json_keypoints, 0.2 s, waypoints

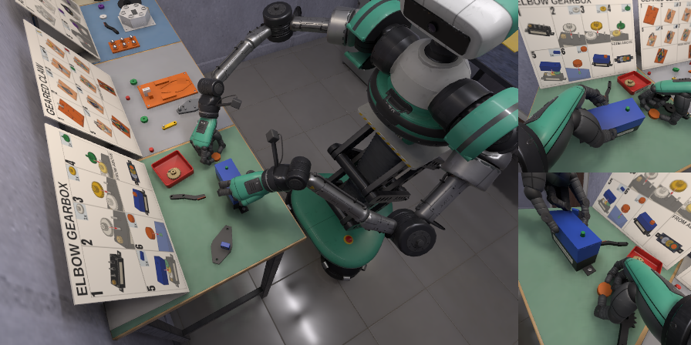R 584 -195 1, -17 29 -94, 86 51 0, 14, tips 17 25 107, 17 66 108, 7 43 73, -10 41 65, -21 39 59. L 587 -53 68, 3 -57 -82, -100 0 -3, 46, tips 17 -16 124, 24 -78 125, 7 -77 125, -10 -43 55, -22 -42 51. Base. Camera 753 334 795, -28 -45 -85, -88 47 5
{"right": {"points": [604.5, -229.3, 114.0, 569.8, -203.6, 0.7, 599.2, -186.4, 0.7], "thumb": [17.0, 25.2, 106.6], "index": [17.4, 65.5, 107.8], "middle": [6.5, 43.1, 73.2], "ring": [-10.0, 40.7, 64.9], "little": [-21.2, 38.7, 59.1]}, "left": {"points": [583.7, 15.7, 166.1, 553.8, -52.9, 66.6, 619.9, -52.8, 68.7], "thumb": [16.6, -16.3, 124.2], "index": [23.5, -77.6, 125.5], "middle": [6.8, -77.4, 125.2], "ring": [-10.0, -42.7, 55.1], "little": [-22.0, -41.6, 50.5]}, "base": [0.0, 0.0, 0.000]}

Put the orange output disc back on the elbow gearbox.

{"right": {"points": [607.2, -229.6, 112.3, 578.3, -200.3, -0.9, 595.5, -190.2, -0.9], "thumb": [19.6, 48.2, 96.1], "index": [21.9, 44.1, 94.4], "middle": [6.5, 43.1, 70.7], "ring": [-10.0, 40.7, 62.4], "little": [-20.7, 39.2, 56.6]}, "left": {"points": [585.4, 14.4, 162.5, 561.7, -53.9, 63.4, 613.3, -53.4, 64.1], "thumb": [19.9, -62.6, 106.3], "index": [21.2, -53.3, 119.5], "middle": [5.5, -54.4, 117.4], "ring": [-9.9, -43.0, 55.0], "little": [-21.5, -41.2, 50.9]}}
